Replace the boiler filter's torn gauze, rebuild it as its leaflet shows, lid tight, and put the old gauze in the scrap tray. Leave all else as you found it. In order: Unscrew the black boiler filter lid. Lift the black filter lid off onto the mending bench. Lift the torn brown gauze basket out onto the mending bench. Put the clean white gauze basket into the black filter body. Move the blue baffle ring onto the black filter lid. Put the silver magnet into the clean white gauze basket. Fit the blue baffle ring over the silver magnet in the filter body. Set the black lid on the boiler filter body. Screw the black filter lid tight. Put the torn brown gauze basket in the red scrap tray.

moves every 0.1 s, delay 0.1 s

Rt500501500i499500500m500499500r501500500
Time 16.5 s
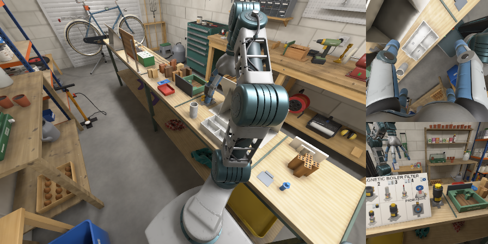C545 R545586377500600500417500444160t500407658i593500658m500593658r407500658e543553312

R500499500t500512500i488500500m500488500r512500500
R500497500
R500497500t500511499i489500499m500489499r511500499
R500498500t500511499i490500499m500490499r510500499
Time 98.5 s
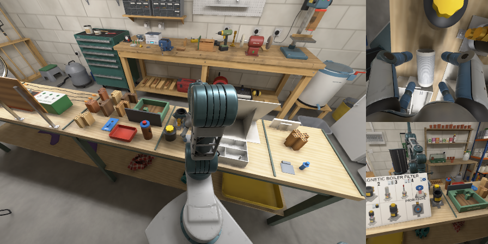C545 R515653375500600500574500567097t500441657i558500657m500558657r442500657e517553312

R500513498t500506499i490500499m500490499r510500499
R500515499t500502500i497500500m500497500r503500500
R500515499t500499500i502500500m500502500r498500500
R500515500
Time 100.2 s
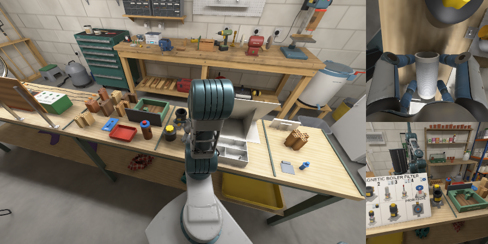C545 R515663375500600500575500566079t500451657i550500657m500549657r451500657e517553318

Rt500506499i490500498m500490498r510500498
Rt500510497i483500496m500483496r517500496
Rt500512497i481500495m500481495r519500495
R499495500i482500496r518500496
R498486500
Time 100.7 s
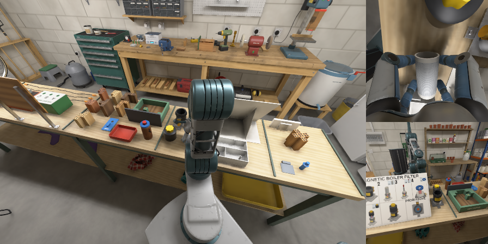C545 R515663375500600500575500566075t500453657i547500657m500547657r453500657e517553318

R498472500500498500500
R499458500500495500500
R505454498500490500500
R516462494499486500500
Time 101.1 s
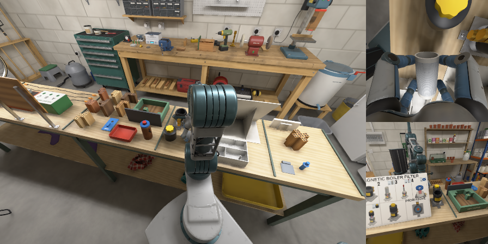C545 R514652375500600501573499569075t500453657i547500657m500547657r453500657e517553310

R528475490499484500500
R538488487499482500500
R543497485499481500500
R545500485500480500500
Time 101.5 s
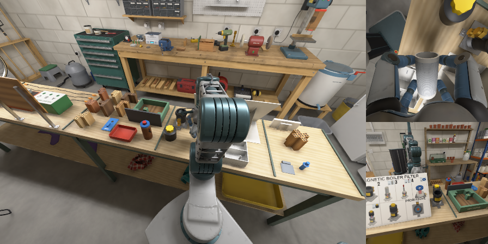C545 R525640371500600501555500583075t500453657i547500657m500547657r453500657e522555302

R545500485500480499500
R545499485500481499500
R544499485499481499500e518500492
R544499485500481500500e518499493
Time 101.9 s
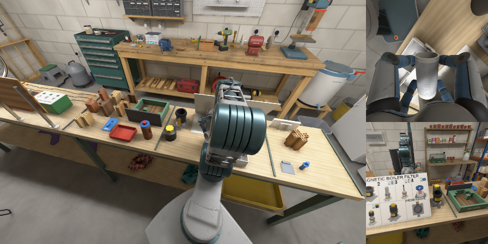C545 R544640365500600501529499596075t500453657i547500657m500547657r453500657e528556297

R543500484500481500500e516499493
R541500483500481499500
R539501482500481499500
R538501482500481499500
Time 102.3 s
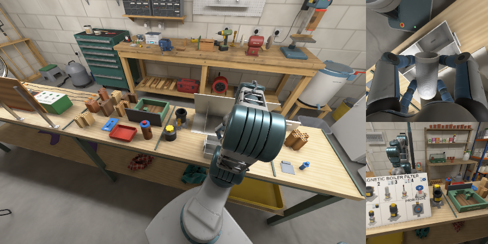C545 R562640358499600500502500600075t500453657i547500657m500547657r453500657e535555294

R537501481500480499500
R537501481500480499500
R537501481500481500500
R537501481499481500500
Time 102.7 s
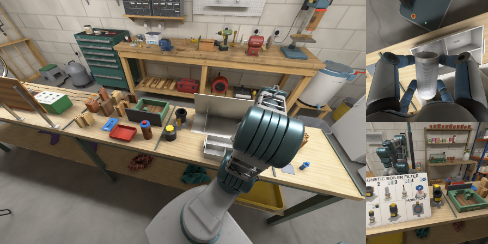C545 R578641350500600501473499596075t500453657i547500657m500547657r453500657e541554292

R537501481500481499500
R536502481500481499500
R535503482500481499500
R532506484500480499500
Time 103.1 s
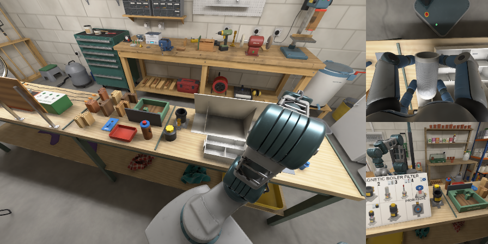C545 R593641342499600500448499585075t500453657i547500657m500547657r453500657e548553291

R525518487500484499500
R516536492
R508543496
R503536498500500500500
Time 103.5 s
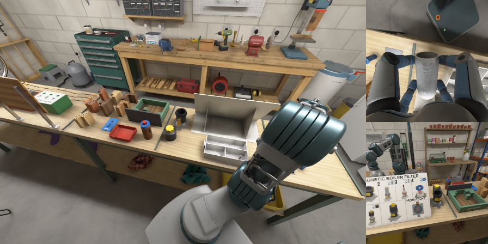C545 R604649337500600500431500572075t500453657i547500657m500547657r453500657e556553293

R500525499
R499518500
R499511501
R499505500
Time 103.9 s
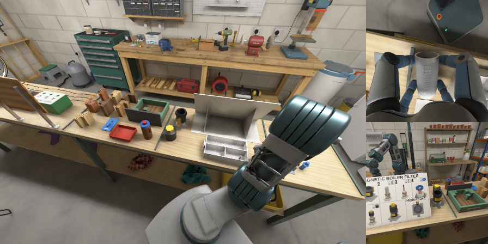C545 R605662336499600500431499572075t500453657i547500657m500547657r453500657e562553298

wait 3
Rt500505499i491500498m500491498r509500498
Rt500499500i501500500m500499500r501500500
Rt500498500i502500500m500502500r498500500
Rt500496500i504500500m500504500r496500500
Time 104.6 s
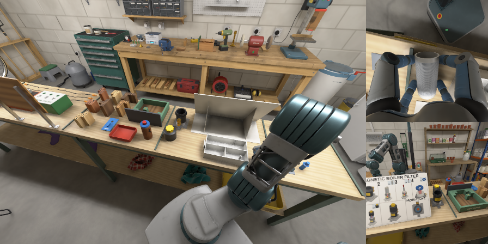C545 R605663336500600500431500572077t500452657i548500657m500548657r452500657e562553299

Rt500490500i509500500m500510500r490500500
Rt500489500i511500500m500511500r489500500
Rt500493500i507500500m500508500r493500500
Rt500498500m500503500
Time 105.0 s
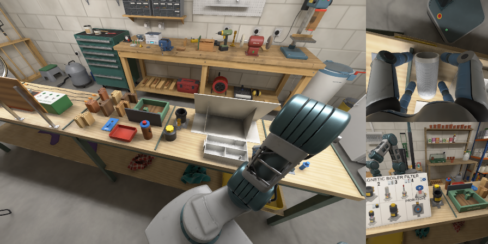C545 R605663336500600500431500572097t500442657i557500657m500557657r442500657e562553298

R500492500t500501501i500500501
R500478500
R500471500500498500500
R500472498500495500500
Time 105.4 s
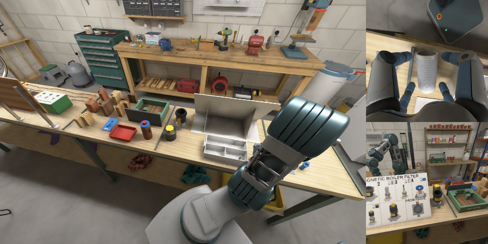C545 R605657336500600501431500572098t500442658i558500657m500559657r441500657e560553297

R500479497500491500500
R500487495500485500500
R500493494500481500500
R500495494500480500500
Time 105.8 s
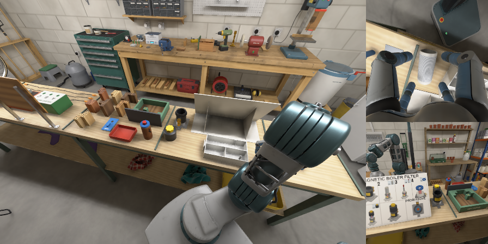C545 R605649335500600501420500559098t500442658i558500658m500559657r441500657e556553292

R500495494500480500500
R500494493500480500500
R500494493500481500500
R500494493500481500500
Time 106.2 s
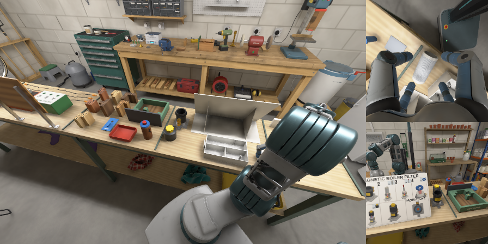C545 R605647332500600501406500533098t500442658i558500658m500559657r441500657e556553288

R500495494499480500500
R500495494500480500500
R500496495500485500500
R499498497500493500500
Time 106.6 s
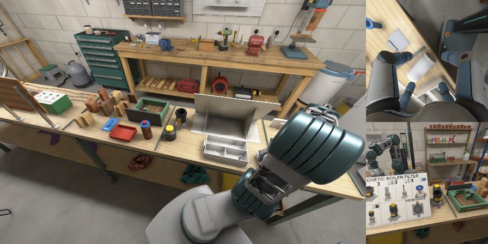C545 R605645329500600501400500506098t500442658i558500658m500559657r441500657e555553285

hold
R500500500
Re503499498
hold
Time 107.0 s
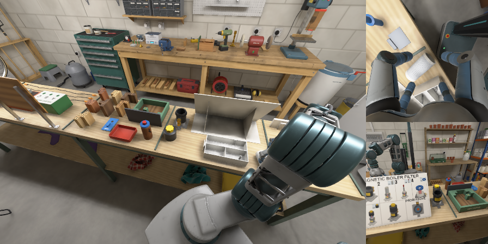C545 R605645329500600500400500502098t500442658i558500658m500559657r441500657e555553284

hold
Rt500499500i501500500r500500501
Rt500494501i509500501m500505502r490500502
Rt500483502i533500498m500516503r469500499
Rt500473501i552500489m500527502r448500489
